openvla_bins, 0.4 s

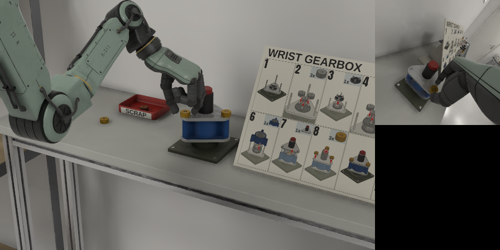R -6 -42 1525, 6 87 49, 96 7 -25, 16, tips 19 31 149, 20 80 150, 8 52 90, -13 48 80. Camera 708, 0 -91 -41

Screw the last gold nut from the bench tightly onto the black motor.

108 101 135 125 123 127 35 128 128 128 128 128 128 128 128 128 128 128 128
